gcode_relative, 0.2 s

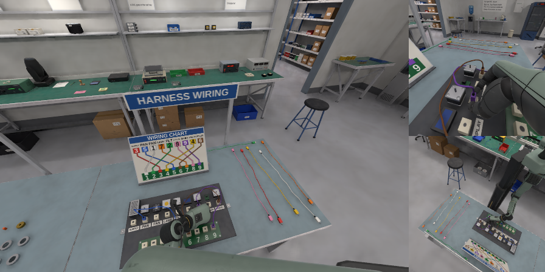R 96 -408 841, 14 -53 -84, -96 -29 3, 12, tips 19 34 148, 21 78 150, 8 52 87, -13 48 78. Base. Head -85 42. Camera 38 -83 1661, 7 -74 -67, -100 -9 0

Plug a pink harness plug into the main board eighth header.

G91 G1 X-1.7 Y7.8 Z15.9 A0.0 B0.0 C0.0 S11.1
M100 (index) -0.7 -1.0 0.6
M100 (middle) 0.0 -0.5 1.9
